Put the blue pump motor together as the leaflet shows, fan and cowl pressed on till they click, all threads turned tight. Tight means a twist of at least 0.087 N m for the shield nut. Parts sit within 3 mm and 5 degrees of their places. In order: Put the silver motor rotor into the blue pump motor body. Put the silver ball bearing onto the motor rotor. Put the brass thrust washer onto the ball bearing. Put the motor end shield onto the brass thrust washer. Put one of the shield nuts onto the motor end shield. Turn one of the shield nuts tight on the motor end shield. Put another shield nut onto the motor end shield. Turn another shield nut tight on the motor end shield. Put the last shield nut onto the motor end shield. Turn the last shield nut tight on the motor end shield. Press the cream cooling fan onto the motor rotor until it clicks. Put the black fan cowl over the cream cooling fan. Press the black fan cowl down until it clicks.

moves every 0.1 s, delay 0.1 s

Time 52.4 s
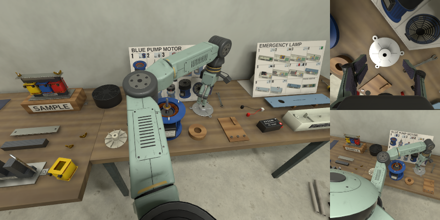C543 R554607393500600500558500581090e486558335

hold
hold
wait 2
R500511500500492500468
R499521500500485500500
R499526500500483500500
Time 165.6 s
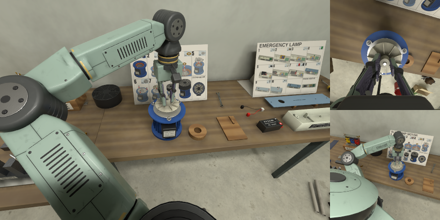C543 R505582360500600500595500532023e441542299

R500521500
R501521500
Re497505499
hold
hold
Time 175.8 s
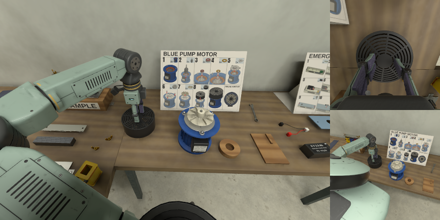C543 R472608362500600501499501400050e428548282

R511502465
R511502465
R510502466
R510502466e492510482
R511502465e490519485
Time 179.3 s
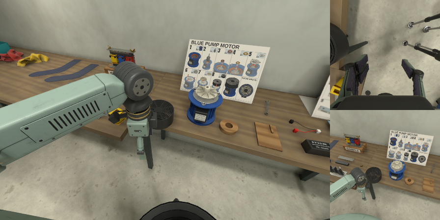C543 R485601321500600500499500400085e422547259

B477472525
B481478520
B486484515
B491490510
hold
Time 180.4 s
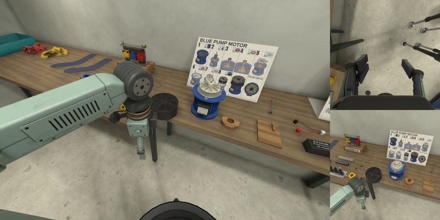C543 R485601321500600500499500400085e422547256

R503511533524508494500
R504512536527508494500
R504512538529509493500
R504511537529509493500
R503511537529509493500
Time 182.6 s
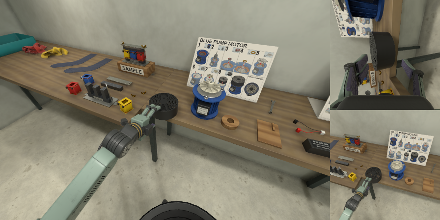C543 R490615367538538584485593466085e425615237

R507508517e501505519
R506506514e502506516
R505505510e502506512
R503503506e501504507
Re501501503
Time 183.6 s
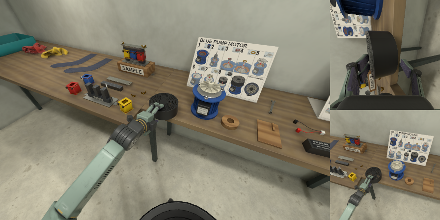C543 R493619375539538584484593466077e426619247

hold
hold
hold
hold
hold
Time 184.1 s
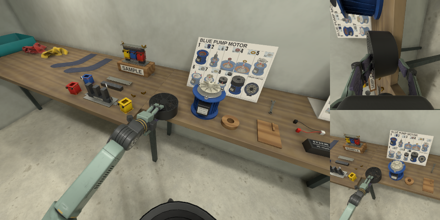C543 R493619375539538584484593466067e426619247

hold
hold
hold
R501487500500499500500
R501473500e494488509
R503460500e490480514
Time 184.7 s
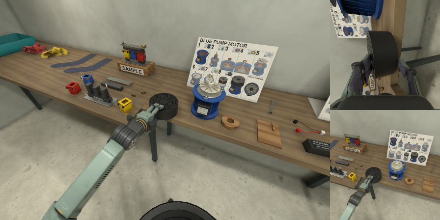C543 R493616375538538584485592465067e425617249

R506455500501499500500e490477518
R511453500501498500500e492476523
R515453500501498500500e494474528
R520455500501498500500e495473531
R524458499501498499500e499472535
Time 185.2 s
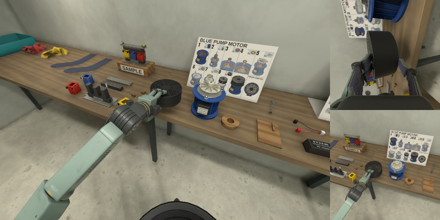C543 R497595375536538585485592465067e421606259

R528461499501498499500e501472536
R533463500e505470541
R537468500501499500500e508469543
R540473500501498500500e512469545
R542476499501498500500e516469545
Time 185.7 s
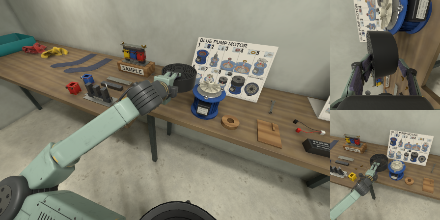C543 R513575375533538586486592464067e422589279

R545479499e522468547
R546484499500499500500e527468545
R547490499500498500500e529472544
R546496499501498500500e533477541
R544501500e533481536
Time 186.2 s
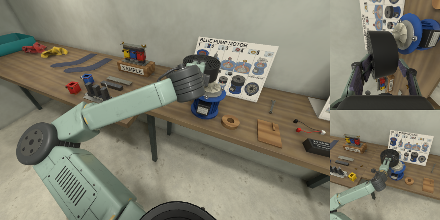C543 R536565374530539587487592464067e434572303

R531508500501499499500e525493525
R517511499e516508516
R505508499e506514507
hold
hold
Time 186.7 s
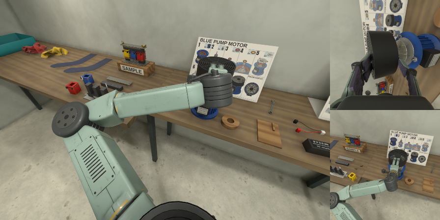C543 R550569374529537588489593464067e445571316

hold
R500510500497500501500
R499519501495500502500
R499524501495500502500
R499524500496500501500
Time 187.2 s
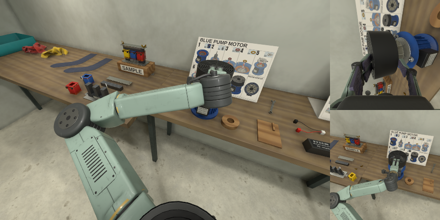C543 R550572375528541587487591461067e446572316

R500522500
R500519500e500516501
R500515500e501520501
R500510500e504518502
R500505500e502511501
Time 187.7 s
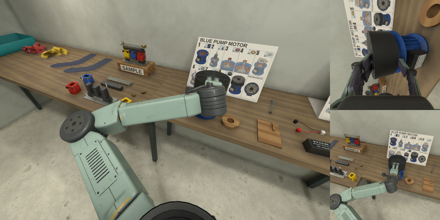C543 R549583375528545585486590458067e445579316

Re500504500
hold
hold
R500499500500500501510
R500498500500500501505
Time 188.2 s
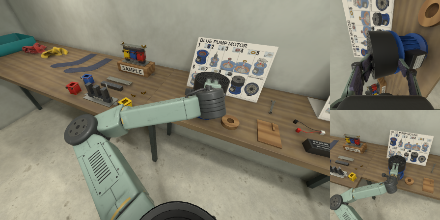C543 R549585375528545585487589457067e446583316

hold
hold
R500500499
R500501498
R499503497
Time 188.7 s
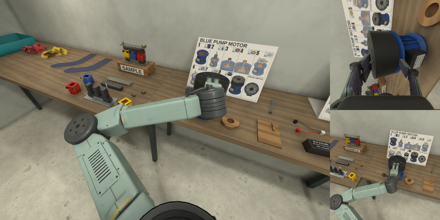C543 R549584374527545585486589457072e446582317

R499504498
R499504498
R499504498
R499503496
R498501495
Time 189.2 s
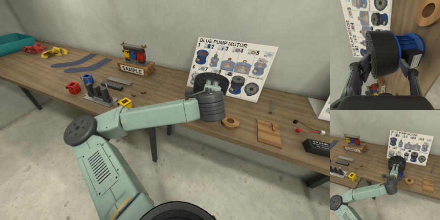C543 R549586373527545585486589458072e445583316

R499501496
hold
hold
hold
R497496491
R494490484499500500500
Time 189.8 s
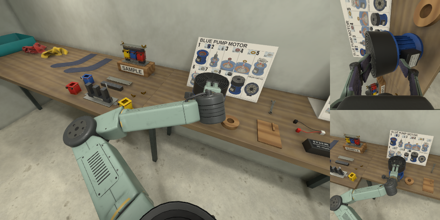C543 R549586372527545585486589457072e445584316

R494478487494500502500
R498467495487500504500
R501457502482500506500e520453515
R503454505480500507462e525449515
R505463511478500507500
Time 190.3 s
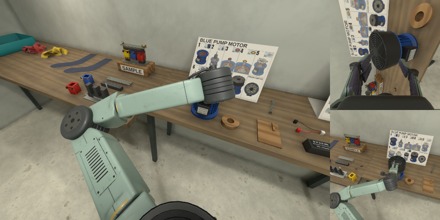C543 R547574368525559577482581444072e448572318

R507479516476500508500
R508494522474500509500e534462511
R509502526473500509500e538466511
R509505530473499508500
R509509531474499508500
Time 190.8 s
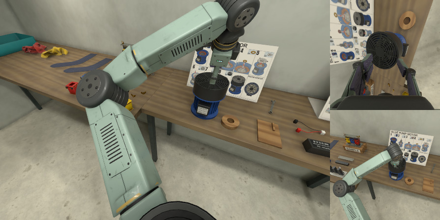C543 R550563377514590542472544415059e466550326

R509510528475500509500e558485514
R508508524477500509500e561484510
R505508518484499506500
R503512512
R500512507499500501500
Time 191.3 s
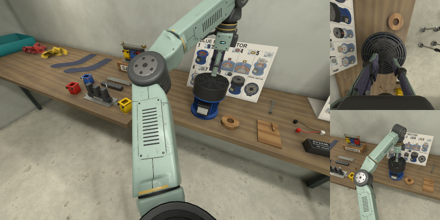C543 R555567390500600501469501405034e495544333

hold
hold
hold
hold
hold
R499511499
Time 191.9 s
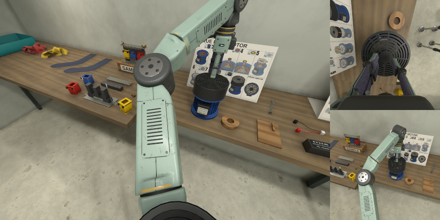C543 R555570391500600500469500405034e496545333

R498521498
R498525499e486508500
R499520500e490501498
R500519500e493502499
R500525500
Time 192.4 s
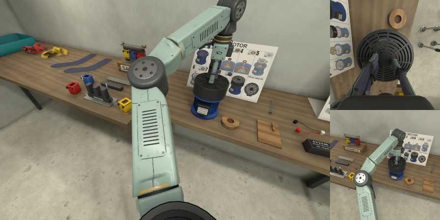C543 R555577391500600501469501405035e492547334

hold
R501526501498500501497
hold
R501526501497500501506
hold
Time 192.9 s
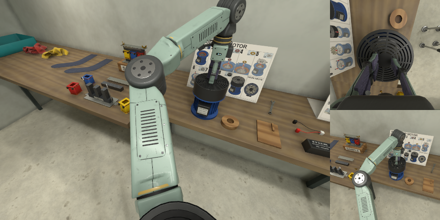C543 R555577391501600503469503405034e491547334

R501526501497500501509
hold
hold
R501512502
R501497502497500501534
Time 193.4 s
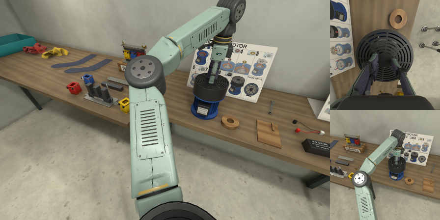C543 R555577391501600502469503405035e491547334

R501477501
R500459500
R500459499
R500473500
R500489501
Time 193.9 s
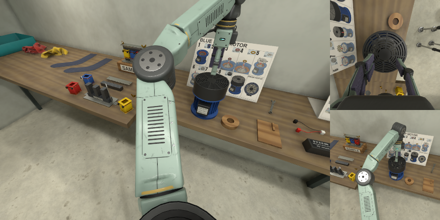C543 R554564391500600500469500405061e498540331

R500497500
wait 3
R500500500
hold
hold
R500510500500500500480
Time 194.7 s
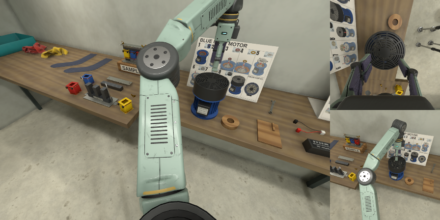C543 R554561391500600500469500405070e499538330

R501520500
R500527500
R500528500
R500523499
R500517500
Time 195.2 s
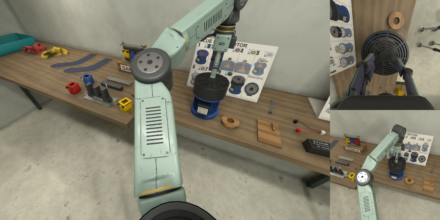C543 R555571391500600500469500405050e495543332

R500513500
R500511500
hold
R500503501
hold
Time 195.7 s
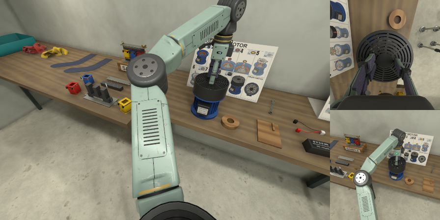C543 R555577391500600500469500405050e492546333

R501503502
hold
R501503503
hold
hold
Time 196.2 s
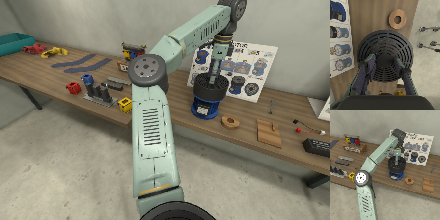C543 R555577391500600500469500405050e493546333

hold
hold
hold
R500510501
R500516501
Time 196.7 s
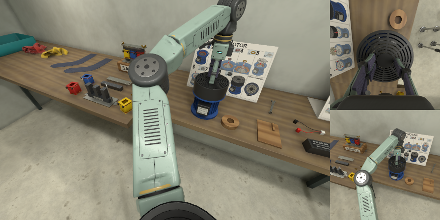C543 R555576391500600500469500405049e493546333

R500521501
R501525502
R501526502
R501526503498500501497
hold
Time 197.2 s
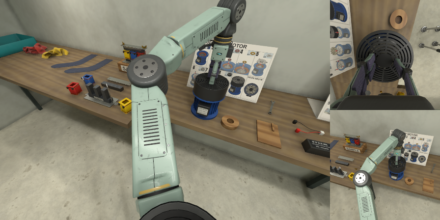C543 R555577392501600502469502405051e493546334

hold
hold
hold
R501519502
R500513502
R500508501
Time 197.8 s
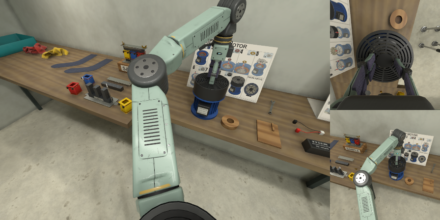C543 R555577392500600501469501405051e493546334

R500504501
R500503500
hold
R500503499
R500503498
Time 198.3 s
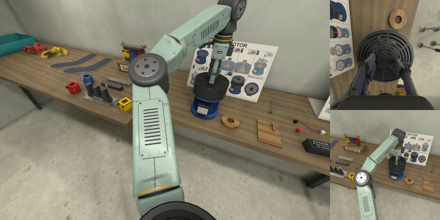C543 R555576391500600500469500405049e493545333

hold
hold
hold
R499503499
R499503498
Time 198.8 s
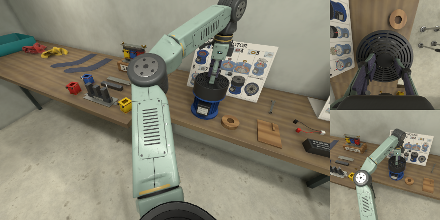C543 R555576391500600501469501405049e493545333

hold
R499503498
hold
hold
hold
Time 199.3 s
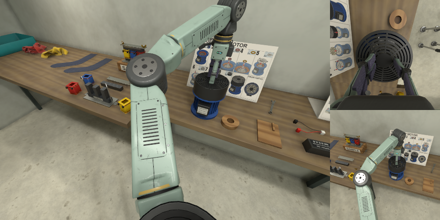C543 R555576391500600501469501405049e492545333

R500493499
R500482499499500500520
R500469499
R500465499
R500470499
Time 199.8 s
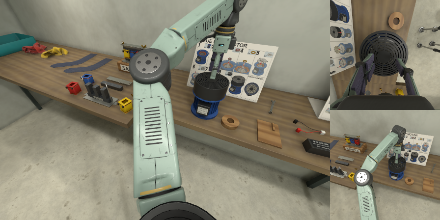C543 R555568390500600500469500405060e494542332

R500482500
R500492500
hold
R500500500
hold
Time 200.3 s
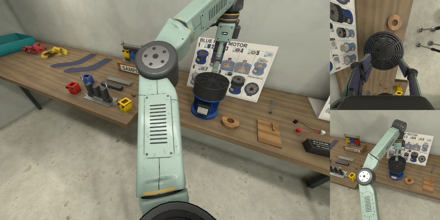C543 R555561390500600500469500405069e499538330

hold
hold
hold
hold
hold
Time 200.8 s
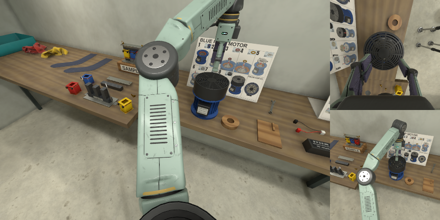C543 R555561390500600500469500405069e499538330

hold
hold
hold
hold
hold
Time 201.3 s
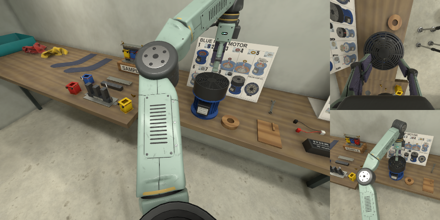C543 R555561390500600500469500405069e499538330

done
